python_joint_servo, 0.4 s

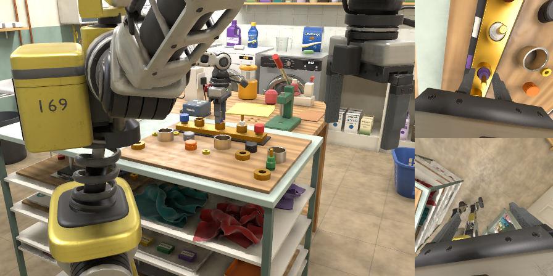R joints -9 124 21 117 -55 84 -146, 342 -317 314, 0 0 -100, 0 -100 0, 110. L joints 72 70 -83 72 87 -79 -41, 448 508 78, 0 0 -100, -67 -74 0, 39. Torso joints 483. Base. Camera -26 -730 482, 31 89 -34, 95 -33 0
right.servo_j([-0.152, 2.165, 0.372, 2.044, -0.968, 1.457, -2.543])
right.gripper.move(0.110)
left.servo_j([1.257, 1.223, -1.441, 1.249, 1.523, -1.380, -0.707])
left.gripper.move(0.039)
torso.move(0.483)
base.move(0.000, 0.000, 0.000)

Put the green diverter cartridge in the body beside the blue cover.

right.servo_j([-0.151, 2.164, 0.372, 2.045, -0.968, 1.458, -2.543])
left.servo_j([1.275, 1.232, -1.431, 1.262, 1.521, -1.408, -0.703])
